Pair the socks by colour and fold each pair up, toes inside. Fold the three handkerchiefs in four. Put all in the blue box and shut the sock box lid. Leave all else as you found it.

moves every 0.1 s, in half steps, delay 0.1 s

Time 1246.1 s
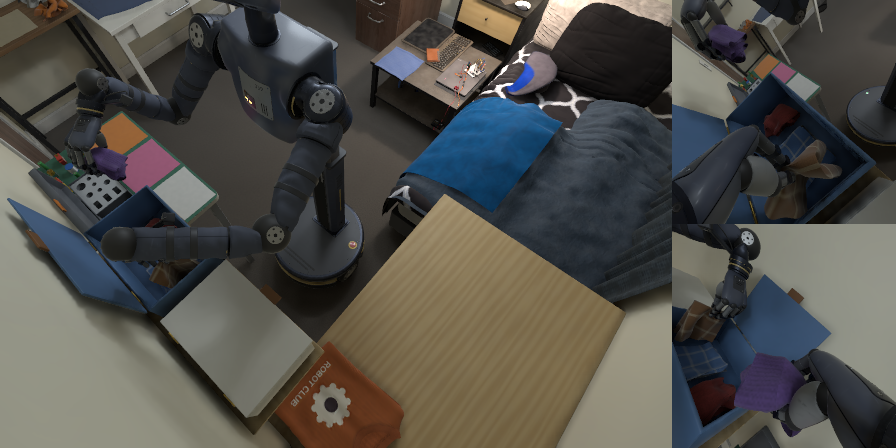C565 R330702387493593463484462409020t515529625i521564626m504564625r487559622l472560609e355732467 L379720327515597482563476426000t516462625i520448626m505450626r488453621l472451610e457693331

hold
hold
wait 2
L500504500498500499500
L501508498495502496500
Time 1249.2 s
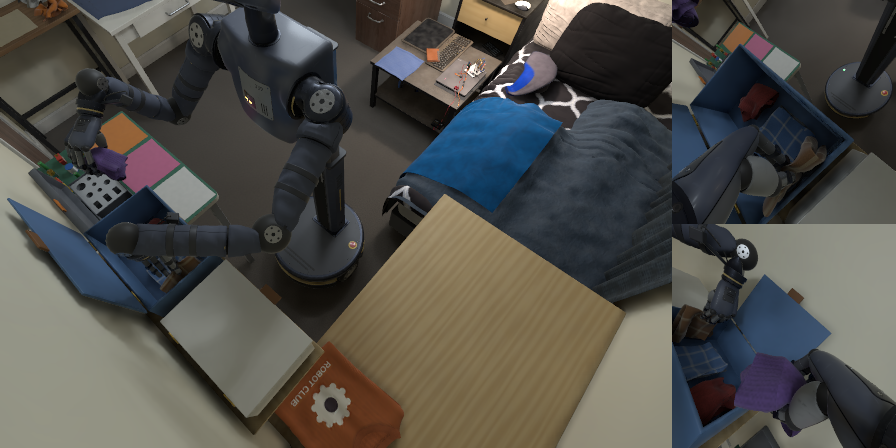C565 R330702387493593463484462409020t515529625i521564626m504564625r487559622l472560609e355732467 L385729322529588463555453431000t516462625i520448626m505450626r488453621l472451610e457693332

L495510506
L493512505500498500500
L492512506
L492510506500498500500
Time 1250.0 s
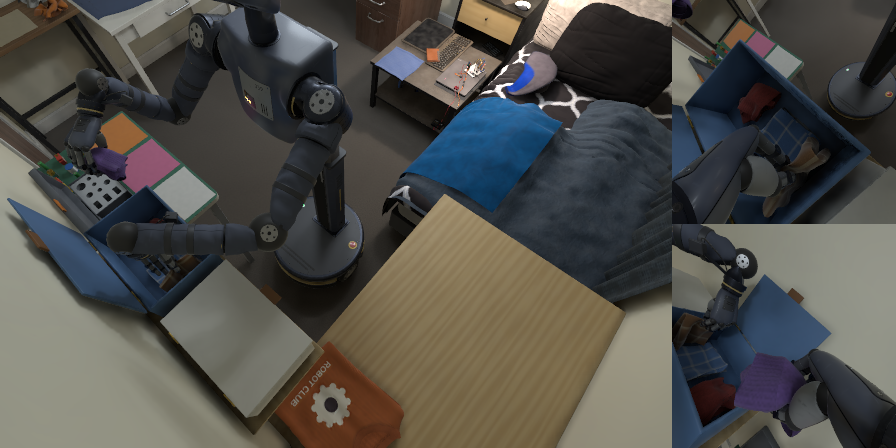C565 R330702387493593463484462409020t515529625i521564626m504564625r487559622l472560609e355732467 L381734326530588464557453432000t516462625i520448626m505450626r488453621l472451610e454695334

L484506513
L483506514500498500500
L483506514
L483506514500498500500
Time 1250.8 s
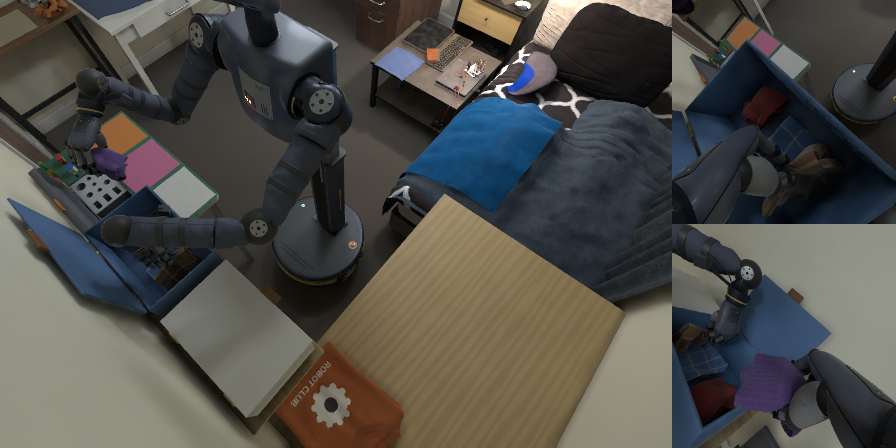C565 R330702387493593463484462409020t515529625i521564626m504564625r487559622l472560609e355732467 L374737332531588465559453434000t516462625i520448626m505450626r488453621l472451610e448696338

L487512512500496500500
L487512512
L487514510499496502500
L485514511499496502500
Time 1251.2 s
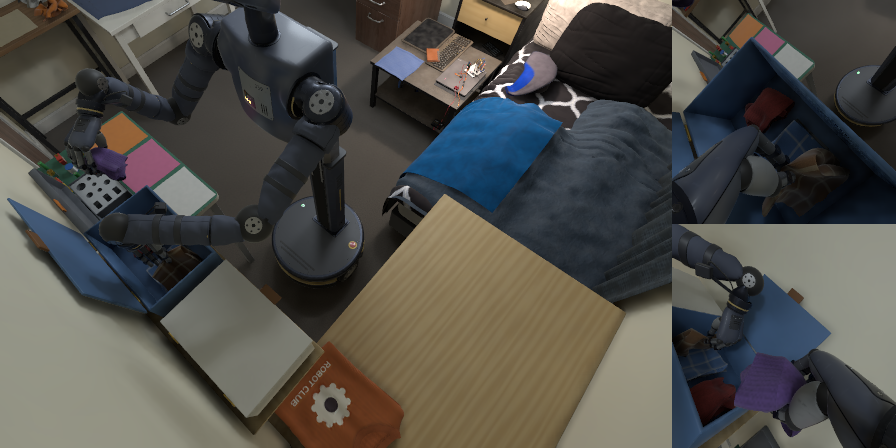C565 R330702387493593463484462409020t515529625i521564626m504564625r487559622l472560609e355732467 L371739334532588466560453435000t515462625i520448626m505450626r488453621l472451610e445697340

L488514511500496500500
L489514509500496500500
L489514509500496500500
L489514509500496500500
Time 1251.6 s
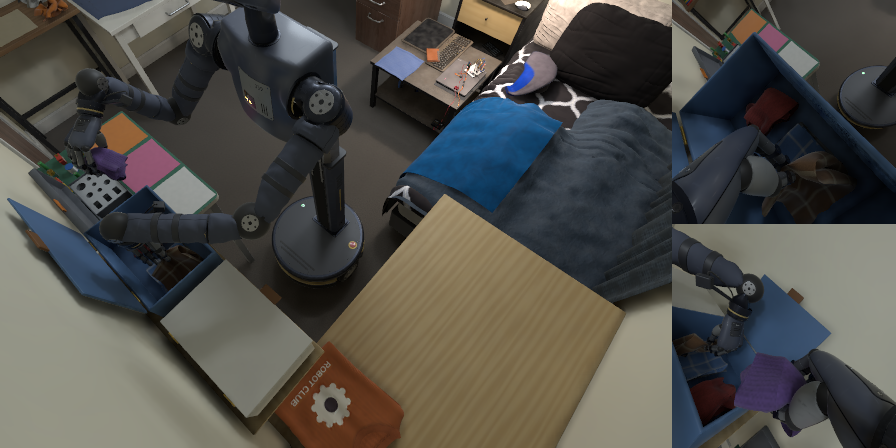C565 R330702387493593463484462409020t515529625i521564626m504564625r487559622l472560609e355732467 L368743336533588467563453438000t515462625i520448626m505450626r488453621l472451610e442698342

L491514508500496500500
L492512506500496500500
L492512506500496500500
L492512506
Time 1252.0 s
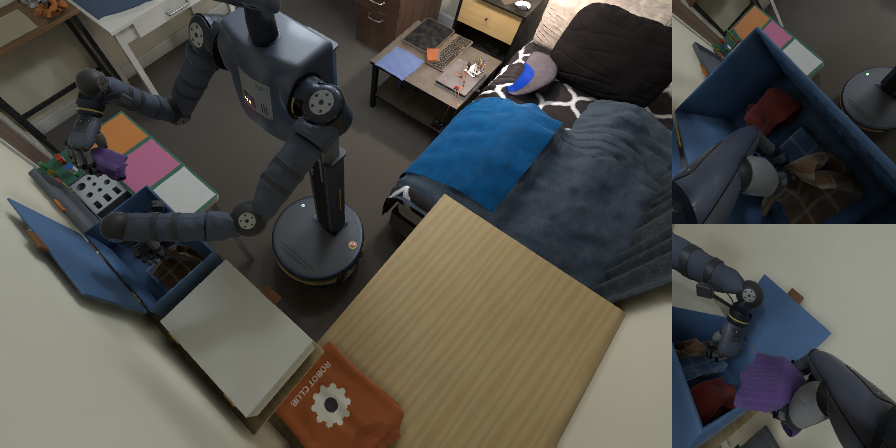C565 R330702387493593463484462409020t515529625i521564626m504564625r487559622l472560609e355732467 L366746338534588468565453440000t515462625i520448626m505450626r488453621l472451610e440699345

L493510508500498500500
L495510506
L495508503500498500500
L495506503499498502500
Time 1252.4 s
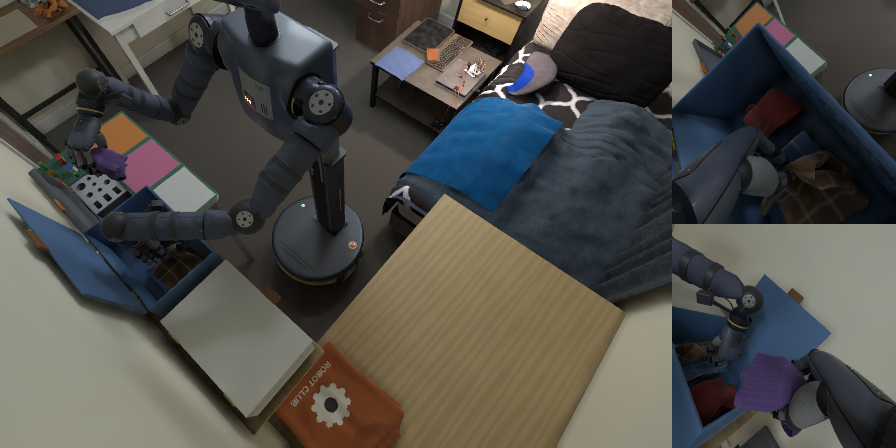C565 R330702387493593463484462409020t515529625i521564626m504564625r487559622l472560609e355732467 L364749340535588469565453441000t515462625i520448626m505450626r488453621l472451610e439699346

L497502503499498502500
hold
hold
L497500500497492495500
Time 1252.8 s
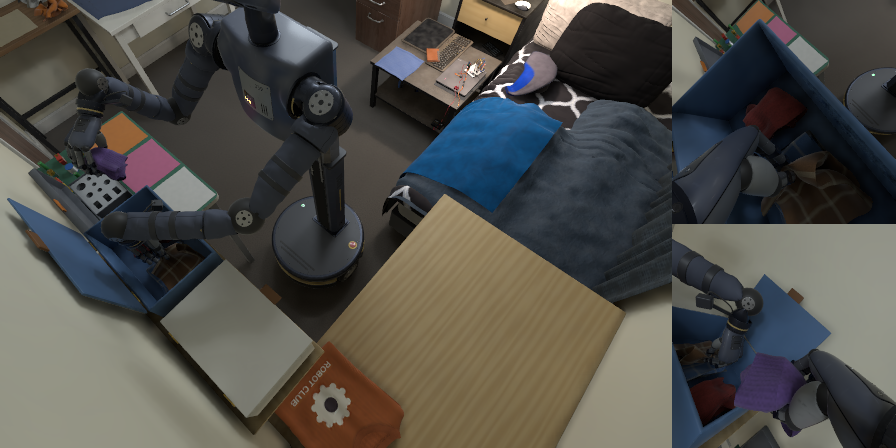C565 R330702387493593463484462409020t515529625i521564626m504564625r487559622l472560609e355732467 L364749340535588469566453442000t515462625i520448626m505450626r488453621l472451610e439699346

L496502502492482491500
L493502502491480489500e478482513
L493502502494482489500
L493502502495488493500t503472487i499515494m499505496r500496501l500497500e482480508
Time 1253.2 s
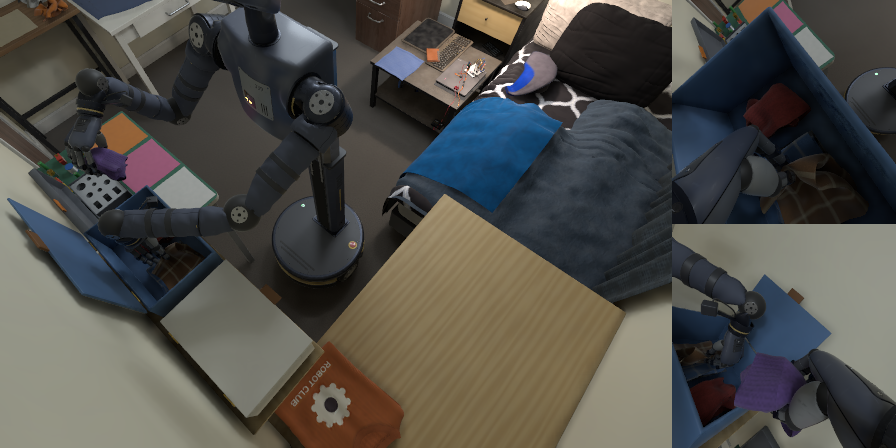C565 R330702387493593463484462409020t515529625i521564626m504564625r487559622l472560609e355732467 L363749340543585469569447451000t516462625i520448626m505450626r488453621l472451610e435697349

L493504505t501486495i500504498m499501498r500494500l500495500
L493502505t500505499i501491500m499489500r500489500l500485500e493488502
L493500505t500500499i502499499m500496500r500495500l500495500e493488502
L493498505t499510500i501489499m500489500r500492500l500493500e493490502
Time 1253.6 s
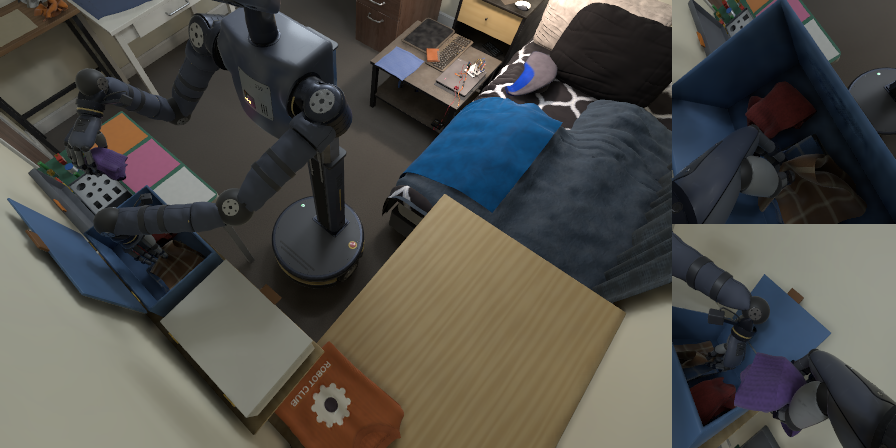C565 R330702387493593463484462409020t515529625i521564626m504564625r487559622l472560609e355732467 L361750341547583469570444456004t516462624i521443626m504444625r488445621l472441610e432693350

L493498505t499513500i500489499m500488500r500487500l501492500e496490502
Lt500511500m500490500
L499500502l501493499
L496500505503498503500l500495499
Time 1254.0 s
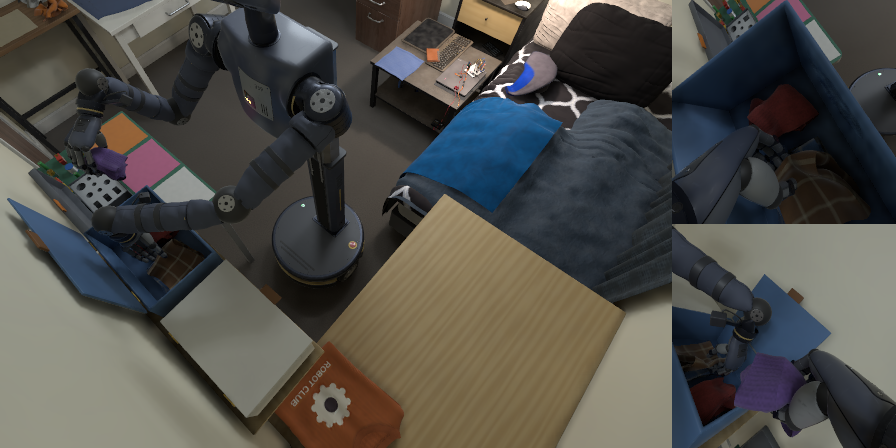C565 R330702388493593463484462409020t515529625i521564626m504564625r487559622l472560609e355732467 L360750342547583469570444456026t515473624i521433625m504433625r488433621l473434610e431692351

L489498509505496507500
L484496513505494510500e501494496
L484494515506494511500e502490491
L489492509508500512500e510494485
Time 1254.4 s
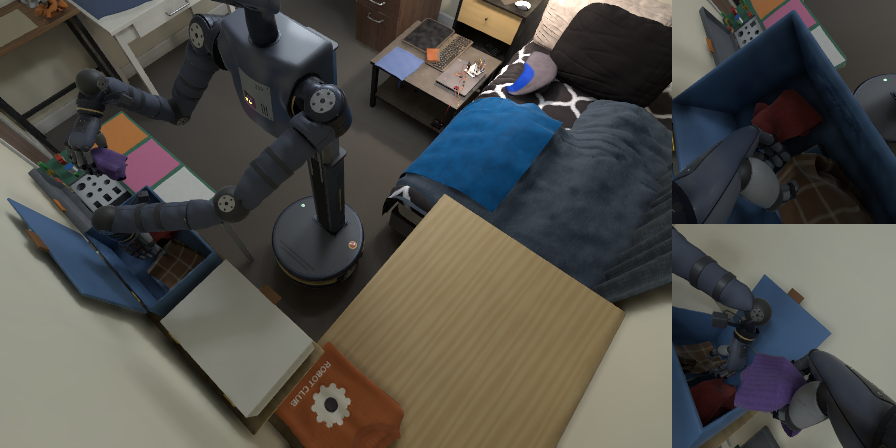C565 R330702387493593463484462409020t515529625i521564626m504564625r487559622l472560609e355732467 L358750344544585473573448456028t515475624i521432625m504432625r488431621l473429609e431691350

L496490505508506512500e517498480
L502482501510512513500
L501476498510516513500
L503472500508516512500
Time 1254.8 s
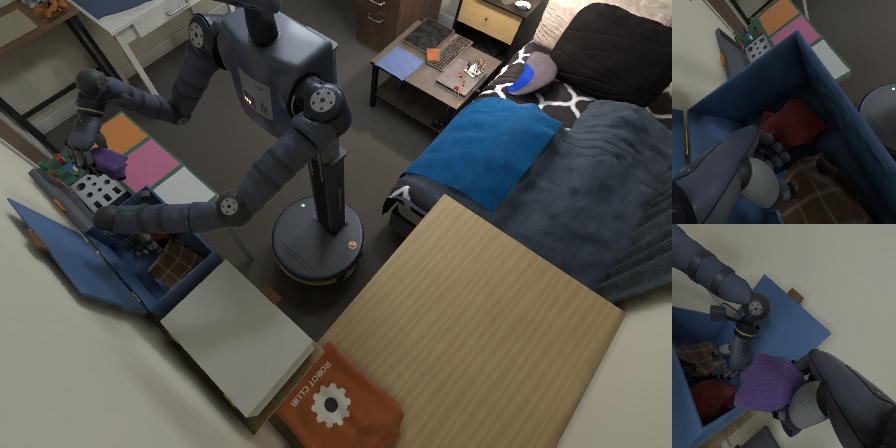C565 R330702388493593463484462409020t515529625i521564626m504564625r487559622l472560609e355732467 L356747346535591477576458450028t515475624i521432625m504432625r488431621l473429609e434691346

L502470501508516509500
L502472501506514508500
L502478501505510507500
L501488498
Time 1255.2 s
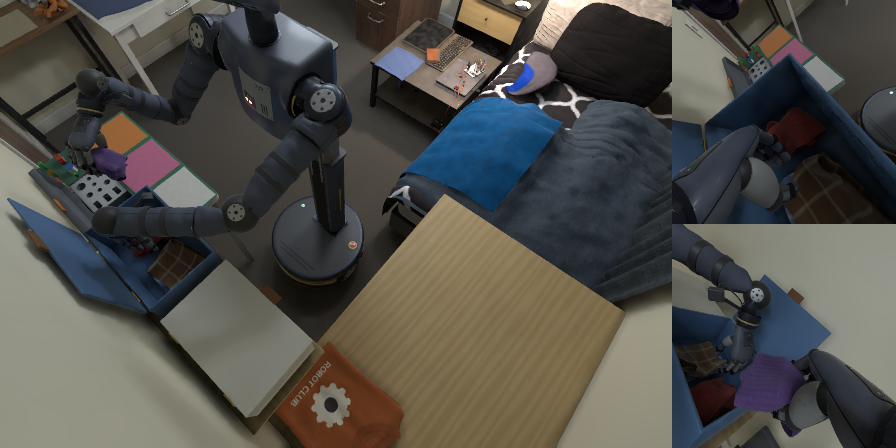C565 R330702387493593463484462409020t515529625i521564626m504564625r487559622l472560609e355732467 L356741346524595479572468438028t515475624i521432625m504432625r488431621l473429609e438690343

L501496498502502501500
hold
hold
hold
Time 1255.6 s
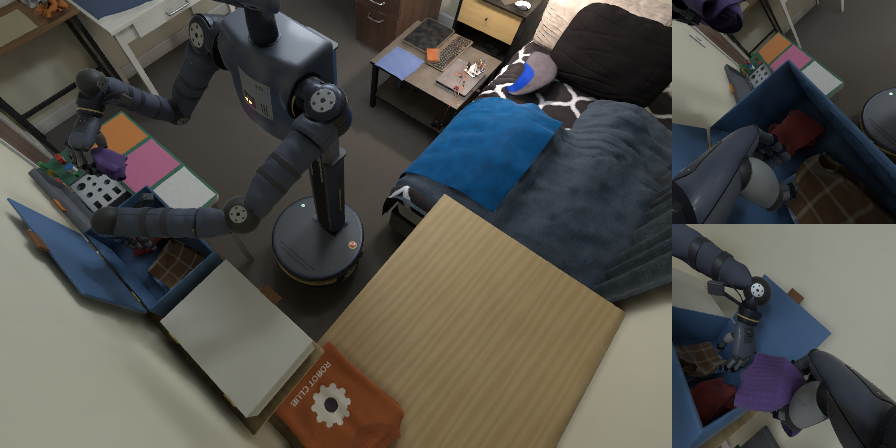C565 R330702387493593463484462409020t515529625i521564626m504564625r487559622l472560609e355732467 L356740345523595479571469437028t515475624i521432625m504432625r488431621l473429609e438690342

L504502498
L508504494502500501500
L511504491503500503500
L513504490505500504500
L513506490505500504500
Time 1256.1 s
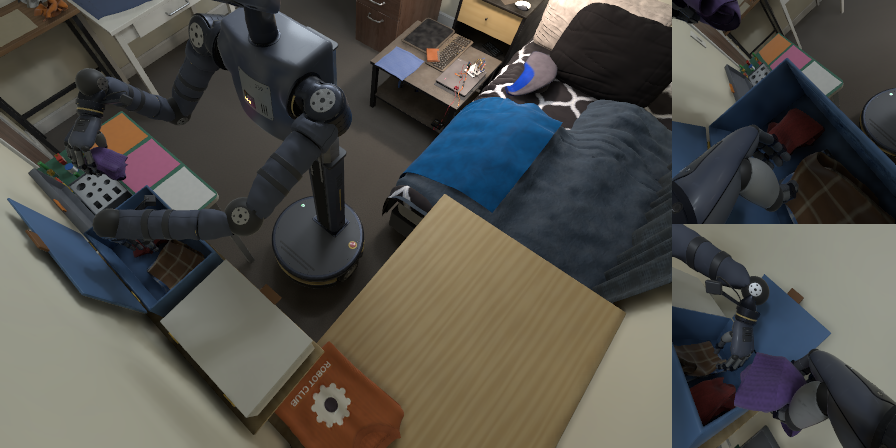C565 R330702388493593463484462409020t515529625i521564626m504564625r487559622l472560609e355732467 L357740344522596480571471436028t515475624i521432625m504432625r488431621l473429609e440691341

L513508490503500505500
L515510492503500505500
L514510493505500504500
L514510493505500504500
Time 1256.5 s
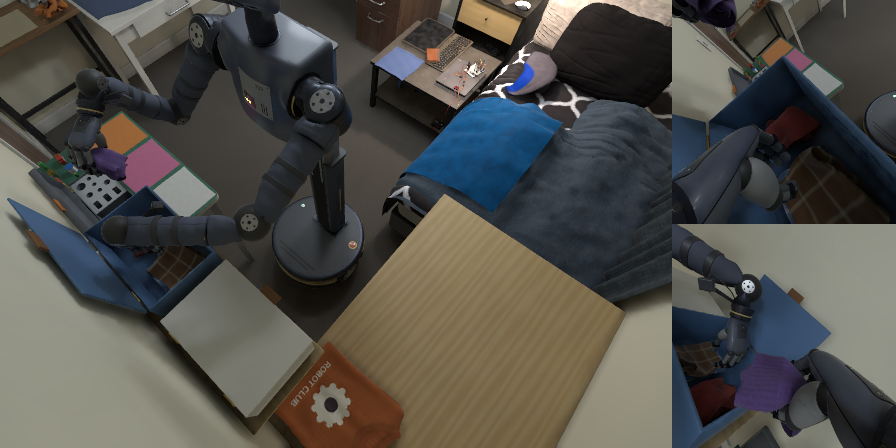C565 R330702387493593463484462409020t515529625i521564626m504564625r487559622l472560609e355732467 L360742343518597483572475436028t515475624i521432625m504432625r488431621l473429609e445694339

L514512493505500504500
L514514496
L514516502
L516516506
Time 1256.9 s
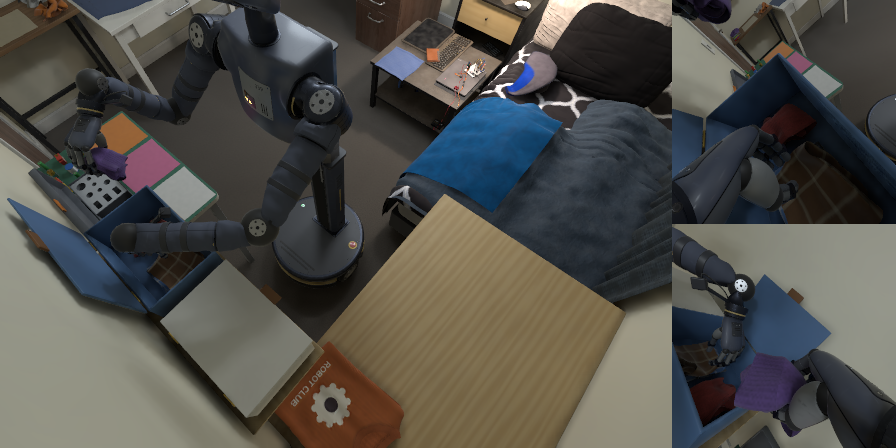C565 R330702387493593463484462409020t515529625i521564626m504564625r487559622l472560609e355732467 L363745342516598486573479435028t515475624i521432625m504432625r488431621l473429609e450697337

L516514512
L515512516
L514510517
L511508518
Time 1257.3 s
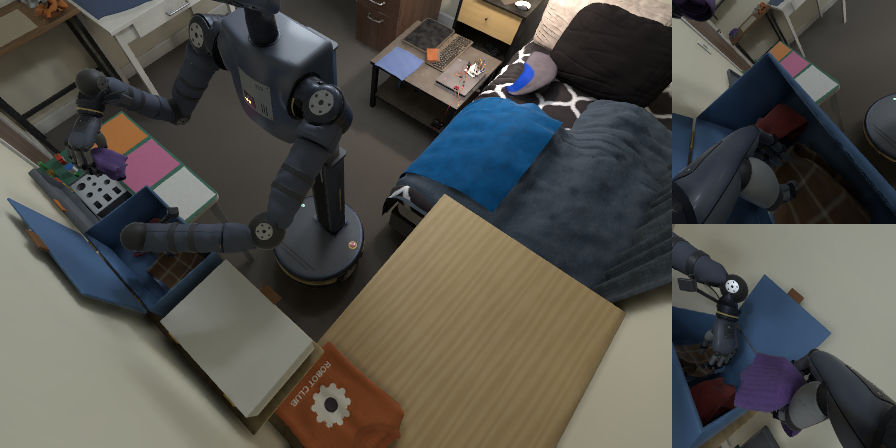C565 R330702387493593463484462409020t515529625i521564626m504564625r487559622l472560609e355732467 L366748344516598486573479435028t515475624i521432625m504432625r488431621l473429609e453699336

L511508518
L511510518e511504496
L508510518e510504498
L507512514e508506499
